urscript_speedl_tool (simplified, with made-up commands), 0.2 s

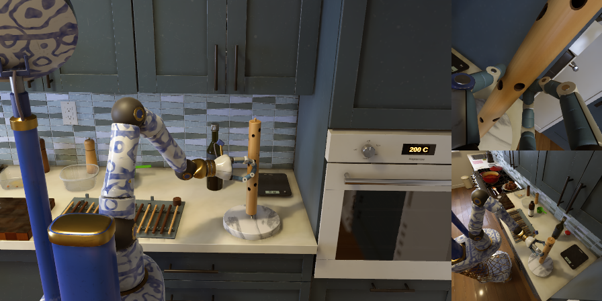R 107 648 1415, 95 6 30, 30 -4 -95, 28, tips 0 -40 147, 2 10 142, -12 10 142. Base. Camera 906, 1 38 92, 100 -1 0

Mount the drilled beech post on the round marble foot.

speedl(in_tool([-0.025, 0.002, 0.012, 0.00, 0.00, 0.00]), a=5)
rq_move(230)
set_thumb([0.000, 0.000, 0.000])
set_index([0.000, 0.000, 0.000])
set_middle([0.000, 0.000, 0.000])
set_base([0.000, 0.000, 0.00])
